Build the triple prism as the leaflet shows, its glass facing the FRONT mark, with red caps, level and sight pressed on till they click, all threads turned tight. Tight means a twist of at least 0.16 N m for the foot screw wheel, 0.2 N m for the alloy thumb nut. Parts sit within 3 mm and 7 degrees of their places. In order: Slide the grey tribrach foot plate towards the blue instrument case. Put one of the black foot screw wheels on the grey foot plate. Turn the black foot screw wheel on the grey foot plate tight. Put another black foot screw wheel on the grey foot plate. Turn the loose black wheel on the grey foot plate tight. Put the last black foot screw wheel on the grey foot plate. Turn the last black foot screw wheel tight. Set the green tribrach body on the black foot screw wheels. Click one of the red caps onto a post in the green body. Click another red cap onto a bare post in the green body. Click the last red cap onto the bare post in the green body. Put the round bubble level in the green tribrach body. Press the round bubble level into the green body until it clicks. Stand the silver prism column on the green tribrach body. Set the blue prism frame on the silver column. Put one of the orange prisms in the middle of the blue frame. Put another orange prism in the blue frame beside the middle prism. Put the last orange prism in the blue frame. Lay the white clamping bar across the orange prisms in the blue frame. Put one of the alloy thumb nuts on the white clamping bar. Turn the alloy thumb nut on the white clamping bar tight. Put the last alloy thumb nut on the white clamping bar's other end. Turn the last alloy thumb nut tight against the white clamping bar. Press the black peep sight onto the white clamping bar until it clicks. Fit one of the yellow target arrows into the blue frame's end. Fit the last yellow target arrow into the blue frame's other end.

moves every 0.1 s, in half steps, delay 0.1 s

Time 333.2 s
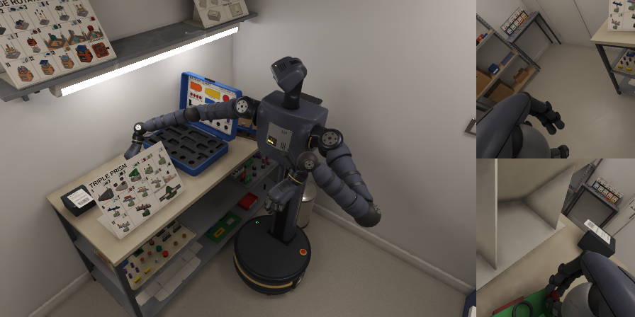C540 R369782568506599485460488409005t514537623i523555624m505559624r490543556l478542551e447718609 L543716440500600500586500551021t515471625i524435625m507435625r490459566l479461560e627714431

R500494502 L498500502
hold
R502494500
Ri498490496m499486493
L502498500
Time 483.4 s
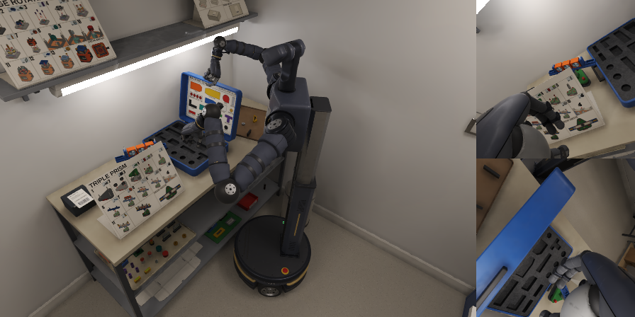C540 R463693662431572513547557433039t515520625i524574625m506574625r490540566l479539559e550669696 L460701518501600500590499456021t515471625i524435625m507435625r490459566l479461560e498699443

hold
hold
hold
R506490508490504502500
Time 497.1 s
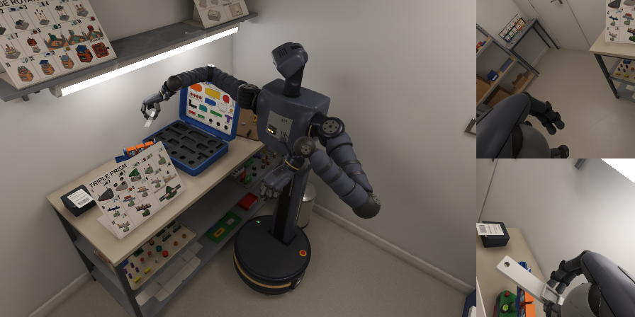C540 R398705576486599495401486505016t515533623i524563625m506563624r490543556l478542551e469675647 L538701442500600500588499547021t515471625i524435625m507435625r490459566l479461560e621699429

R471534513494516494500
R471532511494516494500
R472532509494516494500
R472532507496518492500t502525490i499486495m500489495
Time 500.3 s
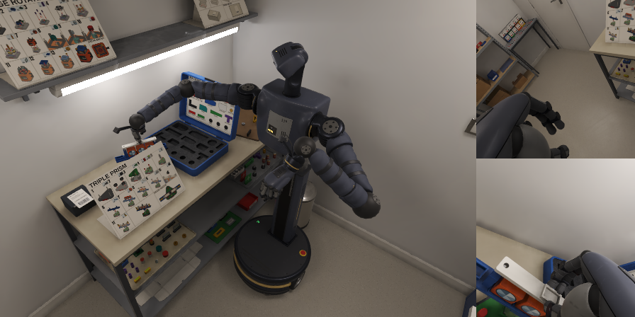C540 R375745580506599509452495588015t515533624i523563625m506563624r490543556l478542551e442680607 L538701442500600500588499547021t515471625i524435625m507435625r490459566l479461560e621699429

R500516500
R502508500
R502504500
hold
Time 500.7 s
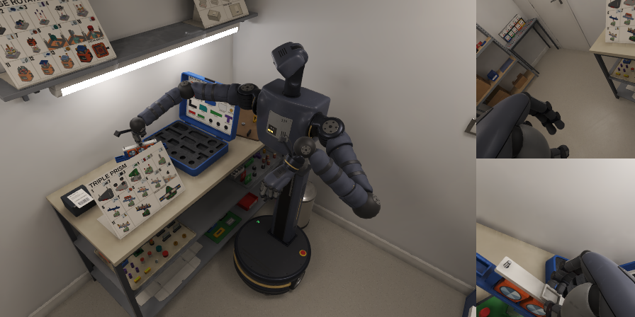C540 R376748579506599509452494588015t515533623i523563625m506563624r490543556l478542551e442681607 L538701442500600500588500547021t515471625i524435625m507435625r490459566l479461560e621699429

hold
hold
Rt503520493i498489496m500491496
Rt501508498i499496499m500496499
Rt500499500i500501500m500501500
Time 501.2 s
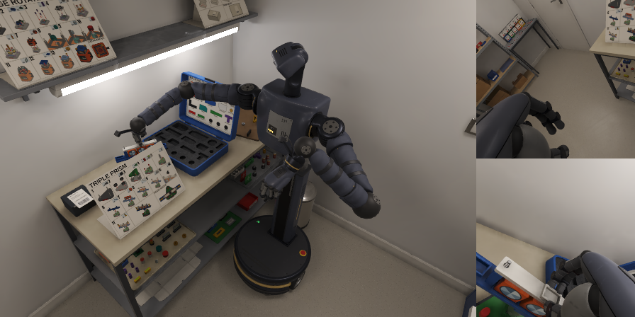C540 R375748579506599509452494588017t515532624i523563625m506564624r490543556l478542551e441681607 L538701442500600500588499547021t515471625i524435625m507435625r490459566l479461560e621699429

Rt500498500i500502500m500502500
Rt500497500i500503500m500503500
Rt500496500i500504500m500504500
Rt500492500i500506500m500506500r500498503l500499501
Ri500506500m500503500r500498506l501498505
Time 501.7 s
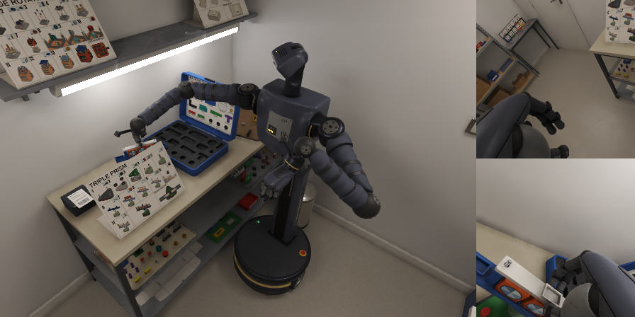C540 R375748579506599509452495588025t515528624i523568625m506568624r490543556l478542551e442681607 L538701442500600500588499547021t515471625i524435625m507435625r490459566l479461560e621699429

Ri500502501m500502501r500499505l500498504
Rt500499501r500500503l501498504
Rr500500502l500499504
Rr500500502l501500504
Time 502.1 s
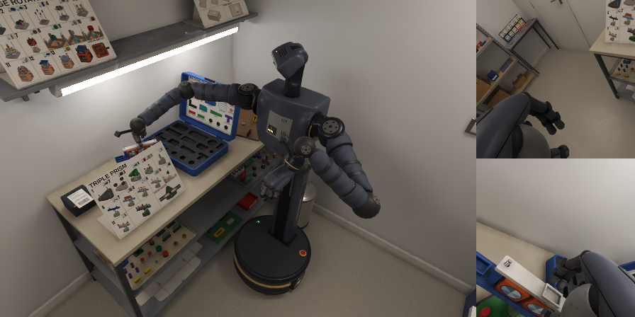C540 R376748580506599509452495588034t514522624i523571626m506571625r490541561l478540555e441681607 L538701442500600500588499547021t515471625i524435625m507435625r490459566l479461560e621699429

Rr500500502
Rr500500502
R500498500r500500502l500500501
R500484500r500500502
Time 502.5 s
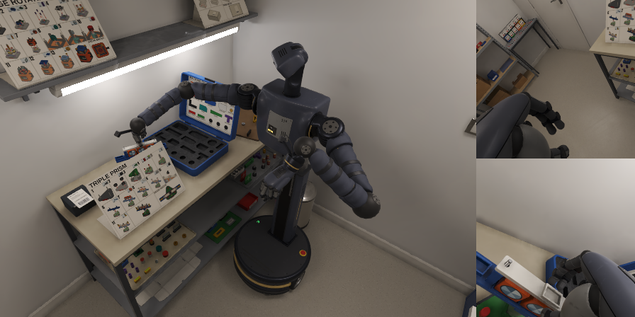C540 R375748580506599509452495588033t515523625i523571626m506571625r490541564l479539559e441681607 L538701442500600500588499547021t515471625i524435625m507435625r490459566l479461560e621699429

R500468500498500502500
R502450500490494503500
R506438502482486505500t500497500i500502500m500502500
R512432501480480505500t500496500i500504500m500503500
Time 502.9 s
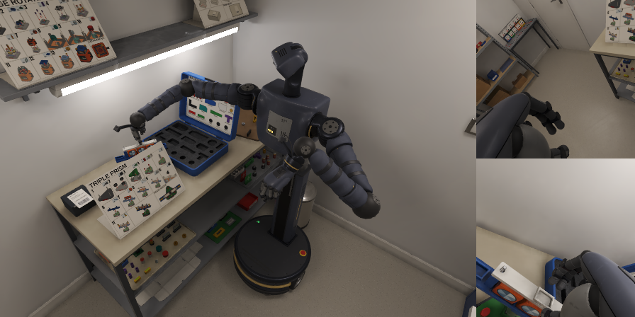C540 R375741579504600505450498586033t515523625i523571626m506571625r490541566l479539560e442679610 L538701442501600500588499547021t515471625i524435625m507435625r490459566l479461560e621699429

R516432497480480507500m500503500
R520440491484480507500
R523450487488482505500
R527452479488482505500
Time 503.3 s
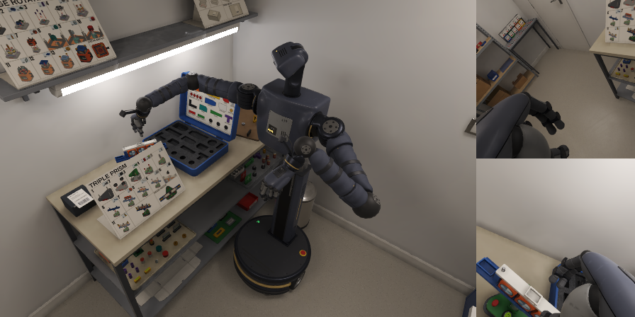C540 R379727578499600492437506578040t514519625i523575626m506574625r490541566l479539560e448676622 L538701442500600500588499547021t515471625i524435625m507435625r490459566l479461560e621699429

R531450476490480505500
R535450476492480506500
R539450476492480506500
R544444472490478507500
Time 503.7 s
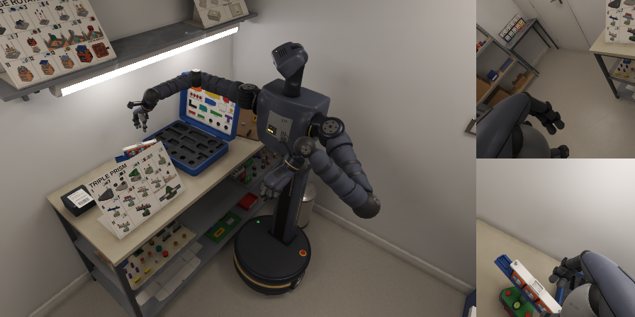C540 R386716572497599485427508567040t514519625i523575626m506574625r490541566l479539560e452675628 L538701442501600500588499547021t515471625i524435625m507435625r490459566l479461560e621699429

R546438470487476511500
R544436472489478513500
R543438474489482515500
R550430471487480519500
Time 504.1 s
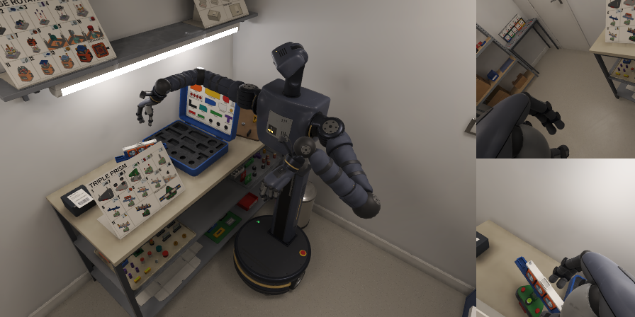C540 R395703566491597476416505554040t514519625i523575626m506574625r490541566l479539560e456674634 L538701442500600500588499547021t515471625i524435625m507435625r490459566l479461560e621699429

R556420467485478523500
R549430475487480521500
R535450482491486516500
R518476491495492510500
